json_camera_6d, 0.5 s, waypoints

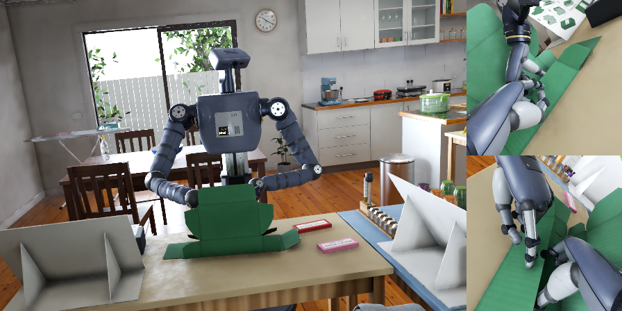R -20 341 1479, 10 98 19, 99 -8 -13, 65, tips 11 -9 124, 13 97 126, 7 45 63, -10 43 56, -22 42 51. L 17 316 1563, -8 100 -5, 52 8 85, 0, tips 32 -78 95, 30 -114 119, 6 -40 64, -10 -37 59, -22 -38 55. Base. Camera 659, -9 -97 -21
{"right": {"position": [-0.020, 0.341, 1.479], "rotation": [0.111, -0.202, 0.973, 0.988, -0.080, -0.129], "gripper": 0.065, "thumb": [0.011, -0.009, 0.124], "index": [0.013, 0.097, 0.126], "middle": [0.007, 0.045, 0.063], "ring": [-0.010, 0.043, 0.056], "little": [-0.022, 0.042, 0.051]}, "left": {"position": [0.017, 0.316, 1.563], "rotation": [-0.848, -0.042, 0.528, 0.524, 0.085, 0.848], "gripper": 0.000, "thumb": [0.032, -0.078, 0.095], "index": [0.030, -0.114, 0.119], "middle": [0.006, -0.040, 0.064], "ring": [-0.010, -0.037, 0.059], "little": [-0.022, -0.038, 0.055]}, "base": [0.000, 0.000, 0.000]}

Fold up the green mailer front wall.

{"right": {"position": [-0.022, 0.359, 1.486], "rotation": [0.104, -0.224, 0.969, 0.990, -0.069, -0.122], "gripper": 0.050, "thumb": [0.015, 0.002, 0.127], "index": [0.015, 0.091, 0.127], "middle": [0.007, 0.045, 0.063], "ring": [-0.010, 0.043, 0.056], "little": [-0.021, 0.042, 0.051]}, "left": {"position": [0.019, 0.327, 1.557], "rotation": [-0.857, -0.032, 0.514, 0.513, 0.033, 0.858], "gripper": 0.000, "thumb": [0.032, -0.078, 0.095], "index": [0.025, -0.113, 0.121], "middle": [0.006, -0.040, 0.064], "ring": [-0.010, -0.037, 0.058], "little": [-0.022, -0.038, 0.055]}, "base": [0.000, 0.000, 0.000]}
